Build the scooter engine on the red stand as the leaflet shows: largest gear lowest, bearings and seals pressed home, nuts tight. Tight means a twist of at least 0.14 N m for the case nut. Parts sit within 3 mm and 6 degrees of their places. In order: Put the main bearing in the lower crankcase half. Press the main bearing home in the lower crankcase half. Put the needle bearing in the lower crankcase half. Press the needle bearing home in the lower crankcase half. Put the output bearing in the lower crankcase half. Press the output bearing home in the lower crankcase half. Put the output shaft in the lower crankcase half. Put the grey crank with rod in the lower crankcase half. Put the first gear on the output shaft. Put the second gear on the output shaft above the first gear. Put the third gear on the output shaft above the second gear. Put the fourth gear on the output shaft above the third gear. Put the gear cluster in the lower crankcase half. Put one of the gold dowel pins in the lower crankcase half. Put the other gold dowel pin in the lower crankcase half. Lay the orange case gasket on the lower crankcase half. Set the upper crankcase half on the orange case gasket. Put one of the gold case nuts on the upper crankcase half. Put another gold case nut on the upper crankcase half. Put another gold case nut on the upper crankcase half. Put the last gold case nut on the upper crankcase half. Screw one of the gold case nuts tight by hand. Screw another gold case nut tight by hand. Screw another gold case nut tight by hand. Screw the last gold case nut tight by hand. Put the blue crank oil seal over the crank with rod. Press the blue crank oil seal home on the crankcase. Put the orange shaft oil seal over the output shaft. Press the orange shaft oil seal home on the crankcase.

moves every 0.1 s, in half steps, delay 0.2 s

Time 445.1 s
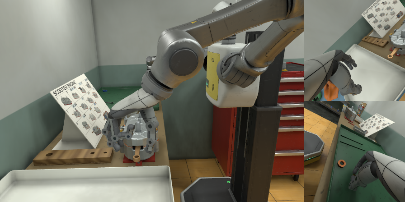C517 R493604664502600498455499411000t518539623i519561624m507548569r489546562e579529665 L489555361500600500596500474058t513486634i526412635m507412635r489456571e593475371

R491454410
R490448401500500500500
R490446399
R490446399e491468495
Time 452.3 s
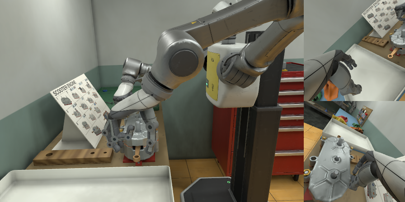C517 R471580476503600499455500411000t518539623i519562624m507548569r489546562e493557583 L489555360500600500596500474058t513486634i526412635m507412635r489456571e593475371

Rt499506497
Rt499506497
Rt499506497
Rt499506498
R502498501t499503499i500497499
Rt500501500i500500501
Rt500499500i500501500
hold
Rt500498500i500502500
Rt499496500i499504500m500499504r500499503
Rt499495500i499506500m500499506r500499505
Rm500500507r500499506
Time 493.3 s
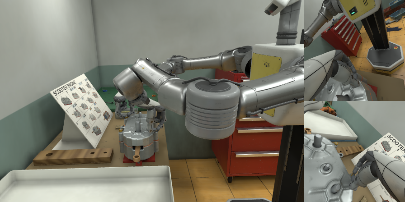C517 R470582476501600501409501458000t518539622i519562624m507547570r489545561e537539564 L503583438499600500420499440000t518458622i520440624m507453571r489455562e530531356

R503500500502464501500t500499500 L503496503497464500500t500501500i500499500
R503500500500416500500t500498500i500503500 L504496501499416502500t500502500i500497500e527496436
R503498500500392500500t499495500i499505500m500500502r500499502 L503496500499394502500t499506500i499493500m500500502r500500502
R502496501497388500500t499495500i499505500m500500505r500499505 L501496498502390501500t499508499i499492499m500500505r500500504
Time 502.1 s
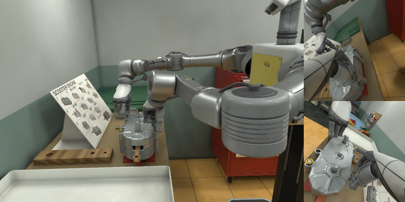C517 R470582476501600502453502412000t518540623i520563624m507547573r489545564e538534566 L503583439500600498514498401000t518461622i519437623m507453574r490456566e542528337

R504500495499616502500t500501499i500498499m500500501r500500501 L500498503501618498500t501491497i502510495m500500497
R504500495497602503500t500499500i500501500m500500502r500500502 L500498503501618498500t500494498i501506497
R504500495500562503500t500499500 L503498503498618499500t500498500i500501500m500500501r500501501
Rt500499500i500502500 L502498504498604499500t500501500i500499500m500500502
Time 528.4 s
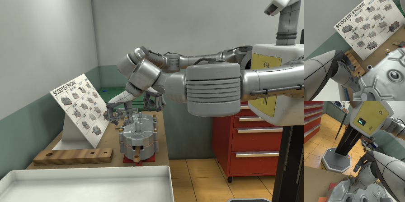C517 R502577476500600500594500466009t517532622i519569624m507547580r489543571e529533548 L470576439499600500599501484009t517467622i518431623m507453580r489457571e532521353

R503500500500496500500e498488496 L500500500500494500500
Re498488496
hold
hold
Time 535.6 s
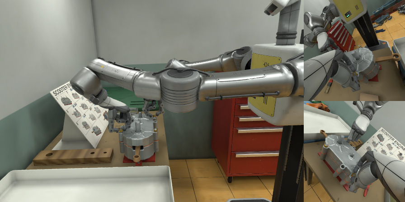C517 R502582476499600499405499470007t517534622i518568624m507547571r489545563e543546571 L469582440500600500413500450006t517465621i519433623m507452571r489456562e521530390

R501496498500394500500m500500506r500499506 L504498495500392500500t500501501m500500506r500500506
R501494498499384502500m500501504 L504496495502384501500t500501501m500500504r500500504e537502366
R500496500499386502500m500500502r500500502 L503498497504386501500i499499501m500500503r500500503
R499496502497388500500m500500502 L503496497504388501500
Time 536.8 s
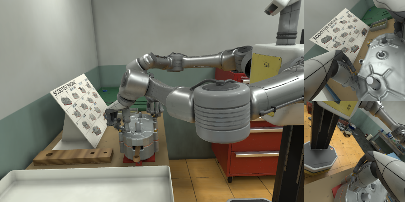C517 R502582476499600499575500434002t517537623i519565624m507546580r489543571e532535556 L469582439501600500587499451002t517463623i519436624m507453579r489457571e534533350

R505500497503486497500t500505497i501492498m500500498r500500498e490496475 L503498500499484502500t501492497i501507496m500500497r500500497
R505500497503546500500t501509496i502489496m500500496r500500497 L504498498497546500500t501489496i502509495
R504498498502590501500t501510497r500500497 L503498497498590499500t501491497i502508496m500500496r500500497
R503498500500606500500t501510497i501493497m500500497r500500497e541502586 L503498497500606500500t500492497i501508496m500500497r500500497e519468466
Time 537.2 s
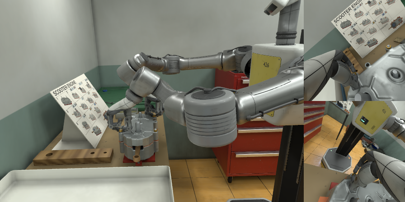C517 R502583475500600500592500462000t518538622i519563623m507546579r489543570e530535551 L469583440500600500598500482000t518461622i519437623m507453578r489457569e533535352

R503498500500604500500t501511496m500500497r500500497 L501496496502604501500t500493498m500500497r500500497
R503498500499602502500t501510496m500500497r500500497 L498496496503602500500t500493498i501508497m500500497r500500497
R503500500499600502500t501510496m500500497r500501497 L497496495501600498500t500493498m500500497r500499497
R503500500499602502500t501510496m500500497r500501497e542482558 L495496496501602498500t500492497m500500497r500499497
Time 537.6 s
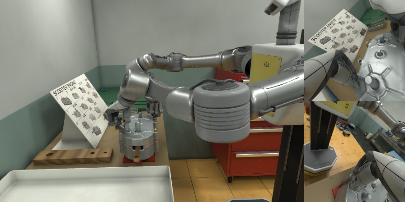C517 R502582476500600502543502410000t518539622i519562623m507547574r489543566e540533569 L470583440500600498560498420000t518459621i519438622m507453574r489457565e535528348

R503500500499604502500 L497496497503604500500
R504500498497606503500t501509497m500500497r500501498e527538526 L497496500503608500500t500492497m500499497r500499498
R503500497497610503500 L497496500501612498500t500493497
R501500498497614503500t501506498i501495498m500500499e496572483 L497496503500616497500t500496499i501505498m500500499
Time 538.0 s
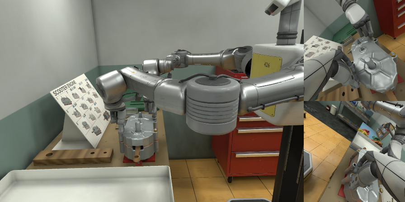C517 R502583476501600502480502402000t518539621i519563623m507547571r489544562e546531577 L470583439500600498501498400000t518459622i519438623m507453570r489456562e531530355

R501500498500616503500t500501500i500499500m500500501r500499501 L497496503500616497500t500499500i500501500m500501502r500501501
R501500498500600503500t500499500i500501500m500500502 L500496503500600497500t500501500i500499500
R501498498500556503500 L502496504498558499500
R501498498500502503500t500499500i500501500 L503496505497502500500t500501499i500500499
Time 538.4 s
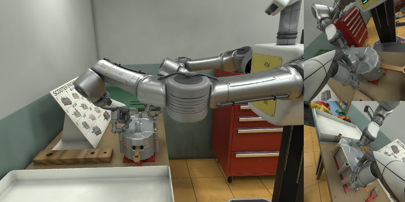C517 R502582475501600500411501455000t518539622i519564623m507547570r489545562e544545572 L469583439500600500422500438000t518460622i519437624m507453570r489456562e522530386

R501498498502442501500t500499500i500501500 L504498501497442500500i500500499e510502434
R503500500502402501500t500497500i500503500 L504498498499402502500t499503499i499497499
R502498501500386500500 L504498498502388501500t499504500i499495500m500500504r500500504
R500496500498384499500m500500501r500500501 L504496498504384501500t499504501m500500506r500501506
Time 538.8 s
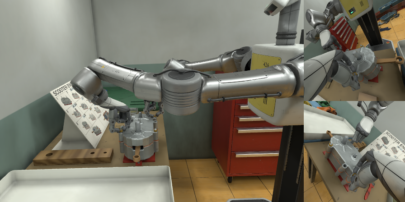C517 R502583475501600501417501445003t517537622i519565623m507547571r489544562e546542576 L469583439500600498430499429002t517463621i519435623m507453570r489456562e523530376

R499496502498388499500t500499500m500500503r500500503 L503498497504386501500m499500507r500501506
R498494499497390500500t500499500m500500505r500499505e485476490 L503498497503390503500m499500505r500500505e539476412
R500494497496396499500i500501500m500500506r500499506 L503498500503396503500m500500503
R500494497498398499500t500500501i500500501m500501506r500500506e471504464 L504496501503400503500t500499500m500500502r500500502e524490457
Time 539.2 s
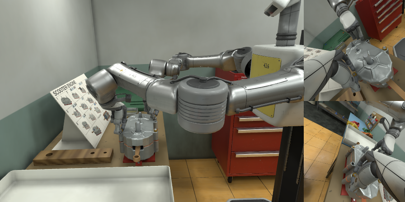C517 R502583476500600502473502404006t517534622i519567623m507547572r489544564e547534578 L469583439500600498494498400008t517467622i518431623m507453576r489457568e530530357

R503498497500396497500t501503501i500496501 L504498501503400503500t501496500i500504500e515540476
R503498497503392497500t501504500 L504498501502394504500t501495500
R501498496501388498500t501505500i500494500m500500501 L502500501502388504500t501495500i500504500
R501494498501386498500t500501500i500494500 L500496503500386503500t501495500i501504500
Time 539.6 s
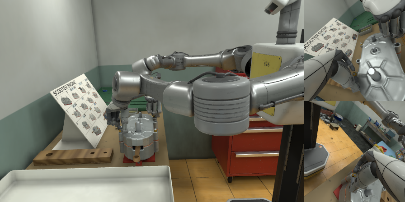C517 R502583476500600500554500416005t517535622i519566624m507547580r489544571e536535562 L470583439501600499570498429005t517465622i518432623m507453580r490457571e535532347

R503496500501416498500i500498499 L503498503500418503500t501495500i500502500
R501498498501462498500t500505498i501495497m500500499r500500499 L502496501t500497499i500503499
R503500500503522500500t501509497i502492495m500500496r500500497e505496512 L500496500499524502500t501494497i501506497m500500497r500499497
R503498500502576501500t501511497i502490495 L501498498497576500500t501491496i502510495r500500497
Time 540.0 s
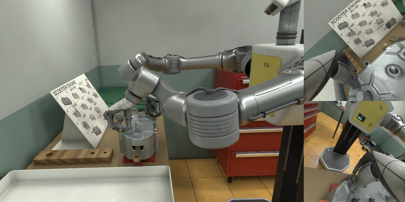C517 R502582475500600500593500464001t517537622i519562625m507547580r489544571e529535549 L469583439501600500599499484000t518460623i519435624m507453580r490457571e532536353

R503498500500604500500t501511497m500500497r500500497 L501498498500604500500t501491497i502509496m500500496r500500497
R503498500499608502500t501510497m500500497r500500497e546496588 L500496497500608500500t501491497m500500497r500500497
R501500498499606502500t501511497m500500497r500500497 L498496496503606500500t501492497m500500497r500500497
R498498499499604502500t501510497m500500497r500500497 L497496495503604500500t500492497m500500497r500500497
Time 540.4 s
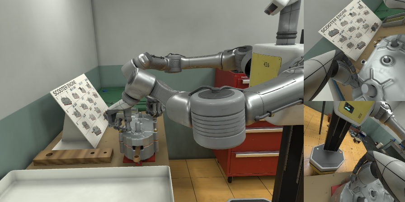C517 R502582476500600501571501430000t518538622i519561623m507547577r489544568e534535559 L470583440501600498584498446000t518459621i520438622m507453577r490457568e535533348

R497500500499602502500t501510496m500500497r500501497 L495496496503602500500t500492498i500506498m500500497r500499497
R497500500499602502500 L496496499501604498500t500492498m500500497r500499497
R498500499497604503500t501509496m500500497r500501497e532528536 L496496499501606498500t501492497m500500497r500499497
R500498500497608503500e519560514 L496496502501610498500
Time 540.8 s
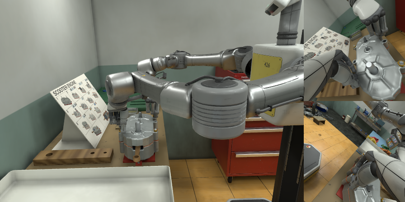C517 R503583476501600502504502400000t518539622i519561623m507548573r489544564e544532574 L470583439500600498525498403000t518458622i520438622m507453573r489456564e533530351

R500498500497614503500t501507497i501494497m500500498 L497496503501614498500t500494497i501505497r500499499
R499498502499616502500t500502499i500498499m500500501r500500501 L497496503501616498500t500498499i500502499m500500501r500500501
R499496502499610502500t500499500i500501500m500500502r500500502 L499496504498610499500t500501500i500500501
R499496502500570503500 L502494507498572499500i500501500
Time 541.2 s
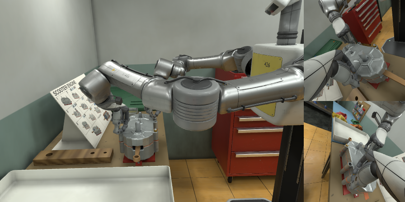C517 R503583475501600501433502426000t518539622i520560623m507548570r489545561e547540577 L470583438499600499449499414000t518458622i519438623m507453570r489455561e525532370

R502496501500526503500t500499500i500501500 Lt500501500i500500499
Rt500499500i500502500 L506496502498506499500t500501500i500498499m500500501
Rt499497500i499504500 Lt500502500i500497500r500500501
Rt499494500i499506500m500500503r500499503 Lt499506499i499494500m500500504r500501504
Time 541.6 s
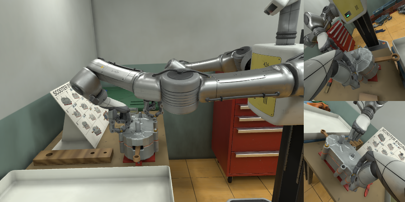C517 R502582475500600500405500470002t517537622i519563624m507548571r489545563e543546570 L469582439500600500413500451001t518461622i519436623m507453571r489455562e521530390

Rt500496500i499506500m500499506r500499505 Lt499507499i499496500m500500506r500501506
Ri500503500m500500506r500499506 Lt499506500m500500506r500501506
Ri499500500m500500505 Lt500501500i500501500m500500504r500500504
Ri500499500r500499503 Lr500500503
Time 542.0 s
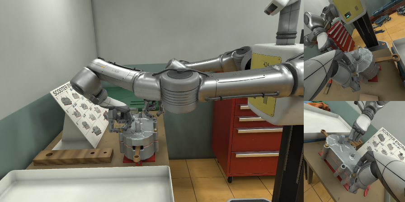C517 R502582476500600500405500470009t517532622i518569624m507547575r489544566e543546570 L469582439501600499413500451009t517467622i518431623m507453575r490456566e521530391

R503500497i500499500 Lt500498500m500500502
Rr500500501
hold
hold
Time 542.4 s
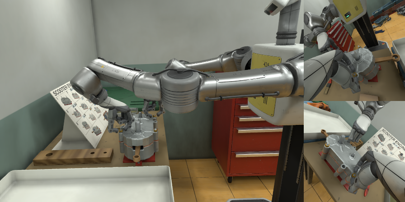C517 R502583475500600500405500469009t517532622i518569624m507547580r489543571e543546570 L469582439501600499413500451009t517468622i518431623m507454579r490456571e521530391

R501498498501454498500 L504498498500460503500e505506451
R501498498501408498500 L503498497500420503500
R503498500500386500500 L505498494502402501500e524512378
R503498500497384500500 L504498495503400500500e533510383
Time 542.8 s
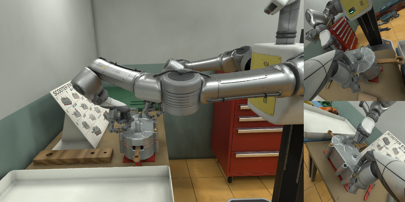C517 R502583475501600502419502441009t517532622i518569624m507547580r489543571e546542575 L469582439499600498429498429009t517467622i518431623m507453580r490456571e523531380

R499496502496386499500e493456499 L503498497503400500500
R497494500497390497500 L501496498503402503500e537490405
R500496497498388499500 L504500498503404503500
R503494497498386499500t500501500i500499500 L504496498503402503500
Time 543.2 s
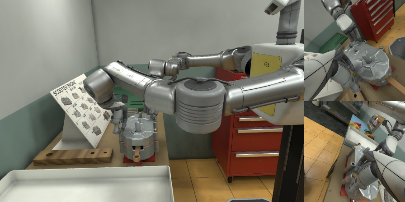C517 R502583476500600502487502401009t517532622i518569624m507547580r489543571e546533576 L469583439500600498492498400008t517467622i518431623m507453580r490456571e530531358

R503494497497384497500t501505500i501495500 L504496498503400503500
R501494498500382497500 L504496501503402503500
R501496498500382497500t501505500i500495500 L503498503503402503500t501496501i501504501
R501498498501388498500t500501500i500495500e453498398 L503500503502400501500
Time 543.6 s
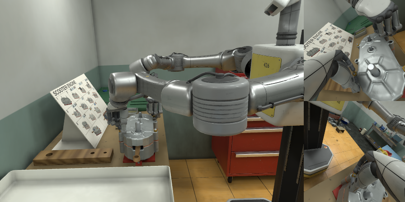C517 R502583475499600500565501424004t517536622i519565624m507547580r489543571e535535561 L469582439501600498559498419008t517467622i518431623m507453580r490456571e535527347

R501498498501426498500t500502499i500498499 L503500503500400503500t501495500i501505500
R503496500503474500500t501506498i501495497m500500498r500500498 L502496501500404503500t501494500i500500499
R503496503503536500500t501510497i502492496m500500496r500500497 L502498501500436503500t501494500
R503496503502586501500t501507498i501495497r500500497 L502498501500480503500t500499499i500502499
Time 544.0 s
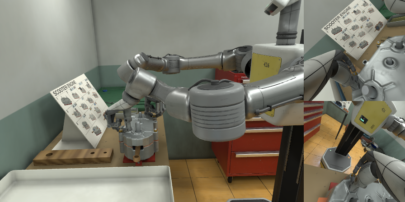C517 R502583475500600500594500466002t517537622i519563623m507547579r489543571e529535548 L469583439501600500597499477002t518462623i519434624m507453580r490456571e533532352

R503498503500610500500t500505498i500497498m500500497r500500497e545502592 L503498500499538502500t500496498i500506499m500500499r500500499
R503498503499616502500t500506498i500496498m500500497r500500497 L503498500499584502500t501493497i501509497m500500497r500500497
R503500500499612502500t500507498i501495498m500500497r500500497 L503498497499604502500t501490496i502511495m500500496
R503500500499606502500t500507498i501494498m500500497r500501497e551486576 L501498496500604500500t501491496m500500496r500500497
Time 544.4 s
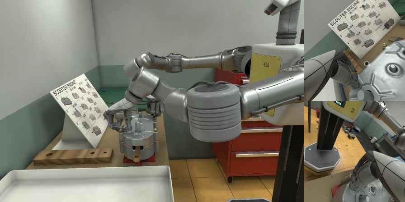C517 R502582475500600502559501420000t518538622i519562622m507547575r489544567e534535560 L469582439500600500595500469000t518461622i518435624m507453579r490456571e533532351

R502500501497602500500t500506498m500500497r500501497 L498496496500600500500t500491497m500500497r500500497
R504500501496598502500t500506498m500500497 L498496496500598500500t500492498i501508497m500500497r500500497
R506502500497598503500t500507498i501492497m500501498r500501498e526538525 L497496497500600500500t500492498m500500497r500500497
R504502498499606502500t500508498i502491496m500501498e513566506 L497496497501606498500t500492497m500500497r500499497
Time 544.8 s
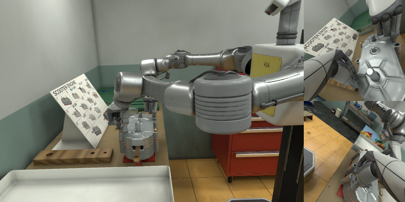C517 R502582476500600502479502402000t518539621i519563623m507547570r489545563e546531577 L470583439499600498542499409000t518459622i519437623m507453574r490456566e534526348

R504502498499614502500t500505498i501494497 L497496500501614498500t500492497i501509496m500500497r500499497
R503502497499616502500t500501499i500499499m500499501r500499501 L499496502501618498500
R503502497497602503500t500499500i500501500 L499496502501618498500t500495498i501506498
R503500497500562503500i500501500 L500496503500618497500t500499500i500501500m500500501r500500501
